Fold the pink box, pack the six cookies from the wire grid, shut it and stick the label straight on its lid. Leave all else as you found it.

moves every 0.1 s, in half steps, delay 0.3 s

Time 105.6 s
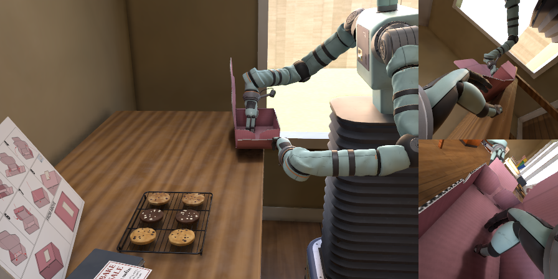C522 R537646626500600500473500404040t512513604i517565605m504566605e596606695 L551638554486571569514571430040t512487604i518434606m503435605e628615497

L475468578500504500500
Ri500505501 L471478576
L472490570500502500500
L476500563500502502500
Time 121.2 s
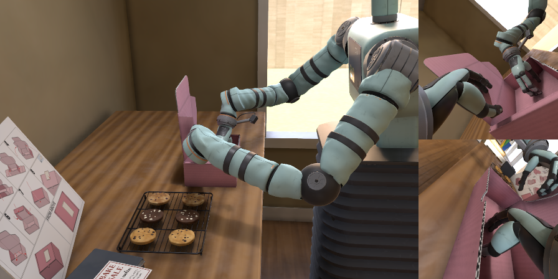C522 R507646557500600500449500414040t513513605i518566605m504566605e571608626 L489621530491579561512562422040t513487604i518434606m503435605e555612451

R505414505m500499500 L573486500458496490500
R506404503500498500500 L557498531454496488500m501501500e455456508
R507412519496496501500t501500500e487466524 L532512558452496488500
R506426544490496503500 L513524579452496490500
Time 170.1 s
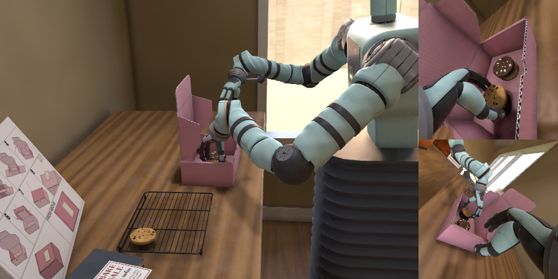C522 R513614594481593469453463420040t513513605i518565606m503566605e596601652 L499639542501600500563499423053t513496604i518431605m503430605e543603456

hold
hold
hold
hold
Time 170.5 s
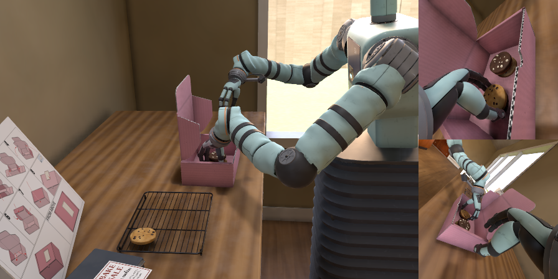C522 R513614594481593469453463420040t513513605i518565606m503566605e596601652 L499643541500600500563500423053t513496604i518431605m503430605e545605456

hold
L501496496
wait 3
Lt500493500i499505500m500502500
Lt501500500i500501500m500501500
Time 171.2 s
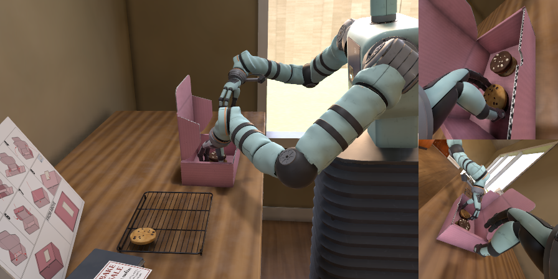C522 R513614594481593469453463420040t513513605i518565606m503566605e596601652 L499643541500600500563500423053t513496604i518431605m503430605e545605456

Lt500501500i500499500m500499500
Lt500501500i500498500m500498500
Lt500501500i500497500m500497500
Lt500502500i500497500m500497500
Lt500507500i500490500m500491500
Lt500508500i500489500m500489500
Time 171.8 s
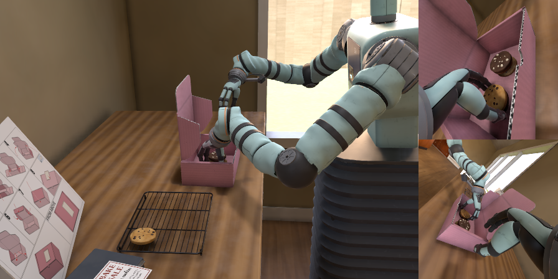C522 R513614594481593469453463420040t513513605i518565606m503566605e596601652 L499643541500600500563500423057t513498604i518429605m503429605e545605456

Lt500505500
hold
hold
hold
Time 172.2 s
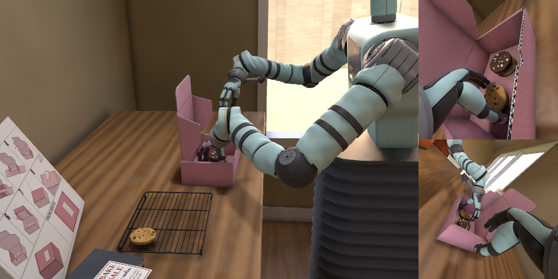C522 R513614594481593469453463420040t513513605i518565606m503566605e596601652 L499643541500600500563500423074t513505604i518418605m503419605e545605456

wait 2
L504478497
L508442497
L523416489
L545408474
L549424443
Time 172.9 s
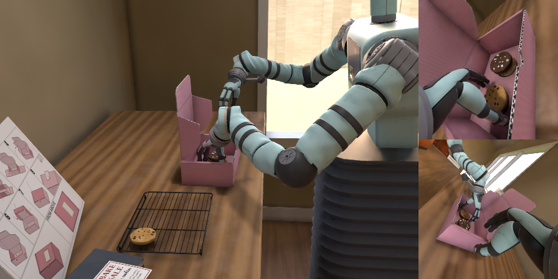C522 R513614594481593469453463420040t513513605i518565606m503566605e596601652 L499642541500600500563500423077t513505604i518416605m503416605e545604456

L529456405
L508484382e547474403
L496496371e559474403
L486502371
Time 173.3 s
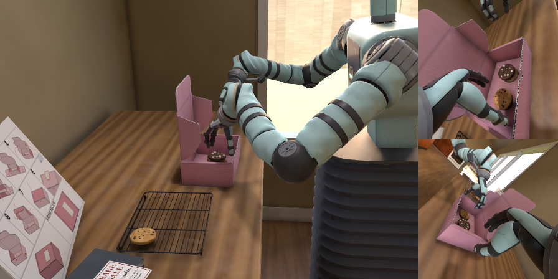C522 R513614594481593468453463420040t513513605i518565606m503566605e596601652 L506624534499600501563501423077t513505604i518416605m503416605e543597447

L475506376
L458508383498498498500
L440510391
L425510399500498500500e509490489
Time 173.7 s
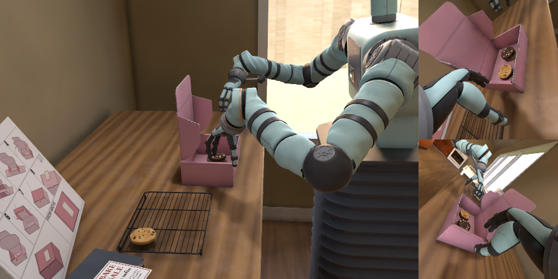C522 R513614594481593469453463420040t513513605i518565606m503566605e596601652 L505623508499600501563501423077t513505604i518416605m503416605e555591426

L416508407e493500505
L411506413498496500500e476502517
L408504418
L406506420498498502500
